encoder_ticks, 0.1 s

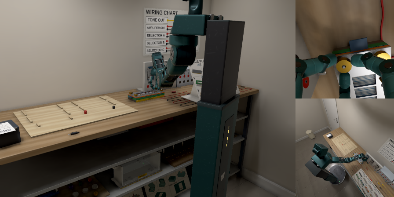R joints 42 51 71 -10 -83 -167, 507 -415 57, 0 0 -100, -53 85 1, 26, tips 0 -23 152, 17 10 151, -18 11 152. Torso joints 595. Base. Camera -476 1026 503, 57 -77 -29, -80 -60 2
2530,2626,2851,1936,1105,150,26,0,-23,152,17,10,151,-18,11,152,595,0,0,2048

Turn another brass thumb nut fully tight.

2533,2624,2857,1953,1106,128,28,0,-25,153,20,11,152,-17,10,153,595,0,0,2048
